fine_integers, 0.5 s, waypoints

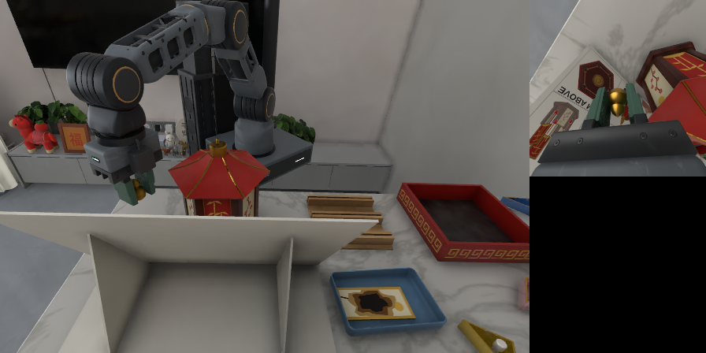R 310 -478 162, 0 0 -100, -31 95 0, 27. Base. Camera 744 -574 462, -61 56 -56, 66 75 4
31020,-47849,16230,-4956,31004,-54,2675,0,0,0

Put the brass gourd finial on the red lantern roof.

37823,-42618,25667,-19064,24957,-48,1818,1,0,1
